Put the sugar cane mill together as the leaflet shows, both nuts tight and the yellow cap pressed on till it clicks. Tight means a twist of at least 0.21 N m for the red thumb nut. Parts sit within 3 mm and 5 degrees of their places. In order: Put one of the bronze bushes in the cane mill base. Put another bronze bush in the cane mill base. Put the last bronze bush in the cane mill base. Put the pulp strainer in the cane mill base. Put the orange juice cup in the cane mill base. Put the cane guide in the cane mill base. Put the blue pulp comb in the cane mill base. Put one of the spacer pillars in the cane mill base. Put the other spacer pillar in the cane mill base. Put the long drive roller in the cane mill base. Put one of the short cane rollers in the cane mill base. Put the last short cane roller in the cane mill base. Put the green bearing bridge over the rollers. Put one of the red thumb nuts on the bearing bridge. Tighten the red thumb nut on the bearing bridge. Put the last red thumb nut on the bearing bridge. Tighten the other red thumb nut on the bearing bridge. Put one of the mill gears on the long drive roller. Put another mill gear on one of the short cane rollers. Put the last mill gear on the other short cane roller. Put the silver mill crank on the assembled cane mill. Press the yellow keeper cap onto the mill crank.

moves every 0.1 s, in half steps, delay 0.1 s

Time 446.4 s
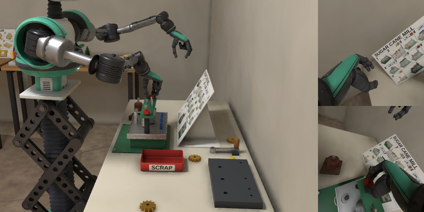C519 R490628662500600500576500565022t515521625i524559626m506558625r490541558l479540553e455572562 L529589717500600500400500506038t516480624i524427626m506427625r490460566l478460559e431565753

R501500498500552500500r499501498l500501498
R501500498500558500500
R503500497498534499500
Rt511531491m499486493r500501499
hold
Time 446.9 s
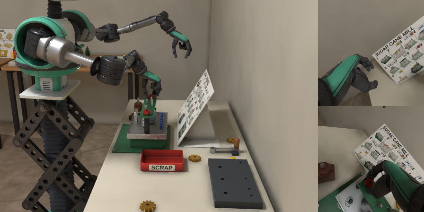C519 R490628662500600501592500540021t509522624i524557626m507559625r490542556l478541551e455574566 L529589717500600500400500506038t516480624i524427626m506427625r490460566l478460559e431565753

Rt513531491
Rt509522495i497490496m498490495
Rt502507499i499497499m499497499
Rt499500500i500501500m500501500
Rt500499500i500501500m501501500
Rt500498500i500502500m501502500
Rt500498500i500502500m500503500
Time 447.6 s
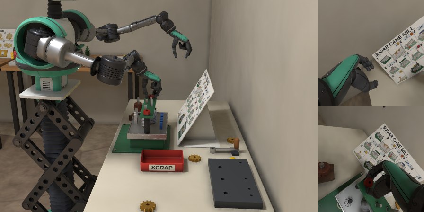C519 R490628662500600500592500540025t509519624i525559626m507561626r490543556l478541551e455574566 L529589717500600500400500507038t516480624i524427626m506427625r490460566l478460559e431565753

Rt501496500i500508500m500508500r500499502l500499501
Rt503495500i499515499m499512500r500498504l500499503
Rt505499500i499512500
Rt504502500r500499506l501499506
Rt503505500l500500504
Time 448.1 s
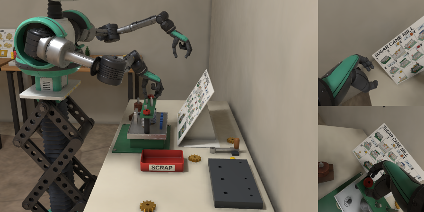C519 R490628662500600500592500540042t512515624i524572625m507572626r490541559l478540553e455574566 L529589717500600500400500506038t516480624i524427626m506427625r490460566l478460559e431565753

Rr500500504l500500503
Rt501503500r500500502l500500502
Rt501503500r500500502
R499496502t501503500r500500502
R499486502t502504500l501500501
R500474500e506482499
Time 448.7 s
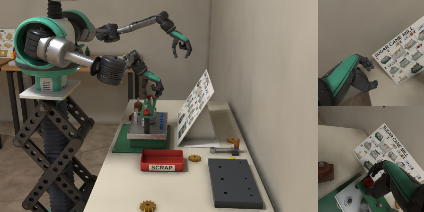C519 R490628662500600500592500540040t514518624i524573626m506574626r490540565l478540559e455574566 L529589717500600500400500506038t516480624i524427626m506427625r490460566l478460559e431565753

R500460500l501499501
R500454500t501503500
R500468500t499500500
Rt499499500
R498498499
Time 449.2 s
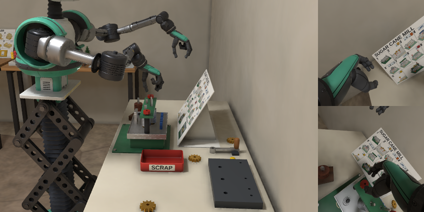C519 R490620662500600500592500540036t516522625i524573626m506574626r490540566l479539560e456570566 L529589717500600500400500506038t516480624i524427626m506427625r490460566l478460559e431565753

hold
Rt500499500
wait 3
R500504500500486500500t500498500i500502500m500502500
R498508499500472500500
R497512497500466500500
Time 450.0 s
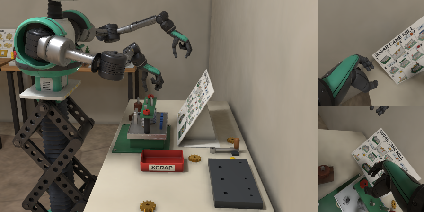C519 R490620662500600500591500543039t515520624i524574626m506574626r490540566l479539560e456570566 L529589717500600500400500506038t516480624i524427626m506427625r490460566l478460559e431565753

R497510497502464501500
R497510497502464501500
R497510497500464500500e497492482
R496514499500470500500
R498516499500476500500
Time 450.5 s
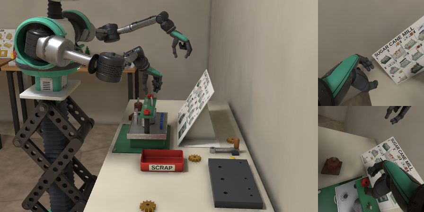C519 R489623661500600500573500568042t515519624i524575626m506576626r490540566l479539560e455570561 L529589717500600500400500506038t516480624i524427626m506427625r490460566l478460559e431565753

R498524499502486501500
R498526499500494500500
R498520499
hold
hold
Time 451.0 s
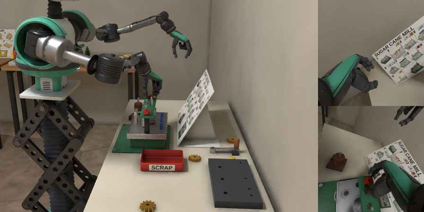C519 R489628661500600500565501576042t515519624i524575626m506576626r490540566l479539560e454571560 L529589717500600500400500506038t516480624i524427626m506427625r490460566l478460559e431565753

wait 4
R500498500
hold
hold
Rt500506500i500493500m500494500
hold
Ri500493500m500494500
Rt500505500i500493500m500494500
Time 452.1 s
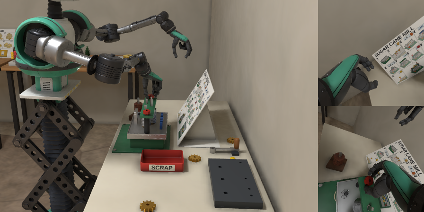C519 R489628661500600500565501576033t515523625i524571626m506572626r490540566l479539560e454571560 L529589717500600500400500506038t516480624i524427626m506427625r490460566l478460559e431565753

Rt500504500i500493500m500494500
Rt500501500i500495500m500494500
Rt500501500m500499500
Rt501512497i499492497m500495497r500500499l500501499
Rt502523493i498487496m499491496r500500497l500500497
Rt503531489i497483494m499487494
Rt503529490r500500497l501500497
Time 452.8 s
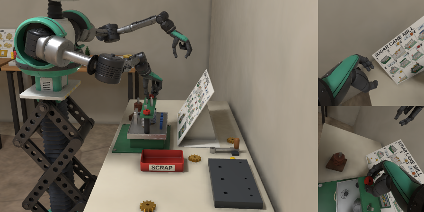C519 R489628661500600500565501576024t515526624i525565626m506565625r490540565l479539559e454571560 L529589717500600500400500506038t516480624i524427626m506427625r490460566l478460559e431565753

Ri497483494r500500497l501501497
Rm500488495
Rr500500497l500500498
Rr500500497l500500498
hold
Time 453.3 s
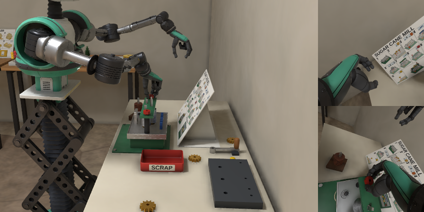C519 R489628661500600500565501576022t515527624i525565626m506564625r490540560l479540554e454571560 L529589717500600500400500506038t516480624i524427626m506427625r490460566l478460559e431565753

Rr500501497l500501498
hold
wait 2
R498498499500516500500i497483494r499501499l500501499
R500498500500530500500
R500498500500540500500
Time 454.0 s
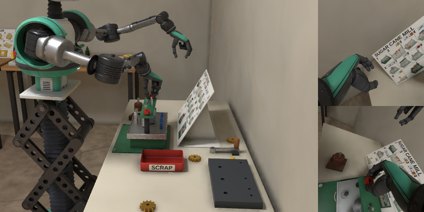C519 R489628661500600500567501574022t514527624i525565626m506564625r490541557l479541552e454572560 L529589717500600500400500506038t516480624i524427626m506427625r490460566l478460559e431565753

R500498500500540500500r500502499
R501498498500542500500t507529489
R501498498500542500500e504504524
R501498498500542500500t511528490
R501498498498538499500
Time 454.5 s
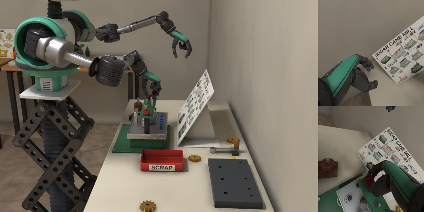C519 R488628661499600501588501547020t508528623i525563625m506564625r490543556l478542551e454574564 L529589717500600500400500506038t516480624i524427626m506427625r490460566l478460559e431565753

R501498498498526499500t515528490m499487495
hold
Rt517528490
hold
Rt518529490i496485495
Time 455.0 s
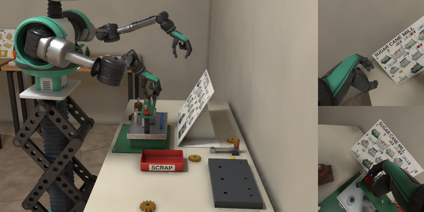C519 R489628661500600500595500530020t507528623i525562625m506564625r490543556l478542551e455575568 L529589717500600500400500506038t516480624i524427626m506427625r490460566l478460559e431565753

hold
Rt518529489i496484494
hold
Rt519529489i495483494
hold
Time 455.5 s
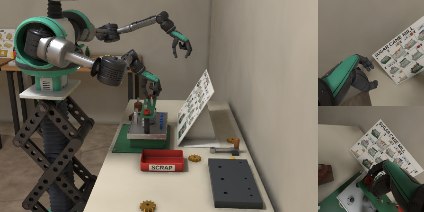C519 R489628661500600500595500531020t509528624i526562626m506564625r490543556l478542551e455575568 L529589717500600500400500506038t516480624i524427626m506427625r490460566l478460559e431565753

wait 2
Rt511517496i498490497m500494498
Rt501502500i500499500m500499500
Rt500499500i500501500m500501500
Rt500499500i500502500m500502500
Rt501499500i500502500m500502500
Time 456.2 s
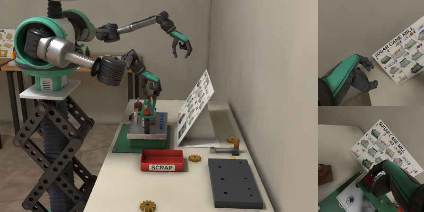C519 R489628661500600500595500530024t509525624i524565626m506565625r490543556l478542551e455575568 L529589717500600500400500506038t516480624i524427626m506427625r490460566l478460559e431565753

Rt501498500i500503500m500503500
Rt503493500i500508500m500508500r500499502l500499501
Rt505492500i500509499m500508500r500498506l501498505
Rt504495500i500506499r500498504l500499504
Rt503499500r500497504l500499503
Rr500498504l500500502
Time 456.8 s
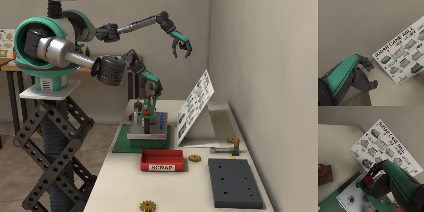C519 R489628661500600500595500530041t514518624i524574625m506574625r490541560l479540555e455575568 L529589717500600500400500506038t516480624i524427626m506427625r490460566l478460559e431565753

Rt501501500m501500500
hold
Rt500501500r500500502l500500502
hold
hold
R498494499r500501501l501500501
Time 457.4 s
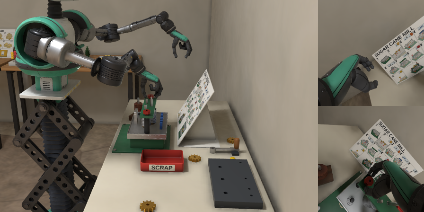C519 R489628661500600500595500530040t515519624i524574625m507574625r490539565l478540558e455575568 L529589717500600500400500506038t516480624i524427626m506427625r490460566l478460559e431565753

R498484499l501500501
R500470500
R500456500l500499501
R500456500
hold
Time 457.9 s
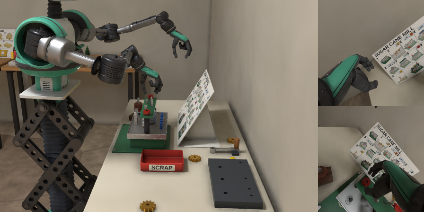C519 R489621661500600500595500530040t515519624i524574625m507574625r490540566l479539559e455573568 L529589717500600500400500506038t516480624i524427626m506427625r490460566l478460559e431565753

R498492499
hold
R500498500
hold
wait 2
R501500454t500495500i500505500m500505500e493492455
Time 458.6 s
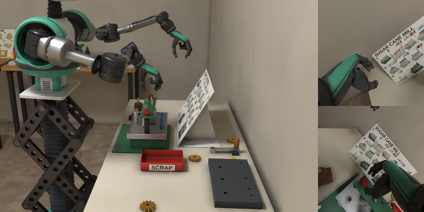C519 R489619661500600500595500530040t515519624i524574625m507574625r490540566l478539560e456572568 L529589717500600500400500506038t516480624i524427626m506427625r490460566l478460559e431565753

R501500408t500489500i500511500m500511500e480490411
R502500378t500485500i499514500m500514500e466490384
R500500376t500489500e455492388
R502500378e445488393
R501500382i500502500e437486397
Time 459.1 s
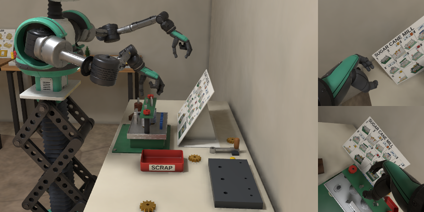C519 R489620641500600500595500530066t515506624i524588625m507587625r490540566l478539560e450570548 L529589717500600500400500507038t516480624i524427626m506427625r490460566l478460559e431565753

R500500383499502502500e431482405
R501500382e424480412
R502498380e415478415
R502500380e412476425
R499502381e410476436
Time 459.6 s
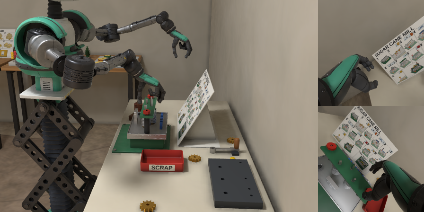C519 R489619611500600500596500529070t515504624i523589625m507589625r490540566l478539560e431566525 L529589717500600500400500506038t516480624i524427626m506427625r490460566l478460559e431565753

R501500382500502500500e408472442
R501500382
R502500380
R502498380
R502500380
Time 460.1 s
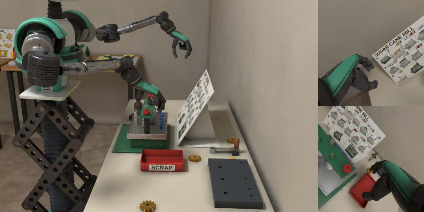C519 R489620582500600500596500528070t515504624i523589625m507589625r490540566l478539560e408560512 L529589717500600500400500507038t516480624i524427626m506427625r490460566l478460559e431565753

R502500380
R502500380
R501500382500502500500
R501500382
R501500382
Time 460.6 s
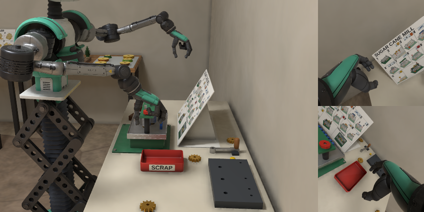C519 R489620552500600500596500528070t515504624i523589625m507589625r490540566l478539560e391555508 L529589717500600500400500506038t516480624i524427626m506427625r490460566l478460559e431565753

R502498380
R502500380
R502500380
R501502385
R502502388498502499500
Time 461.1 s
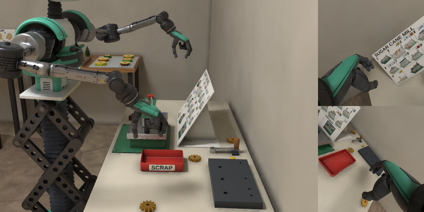C519 R489620522499600500596501527070t515504624i523589625m507589625r490540566l478539560e385553508 L529589717500600500400500506038t516480624i524427626m506427625r490460566l478460559e431565753

R501514398
R501530410
R500552430500500500500
R501568449
R501588470
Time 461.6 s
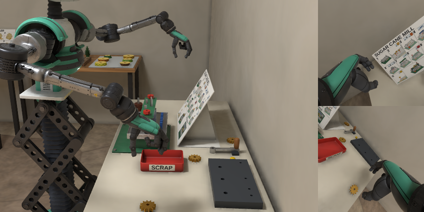C519 R489626498500600500596500526070t515504624i523589625m507589625r490540566l478539560e388554508 L529589717500600500400500506038t516480624i524427626m506427625r490460566l478460559e431565753

R501602486
R501614496e546528507
R501614498
R503600500
R497586500
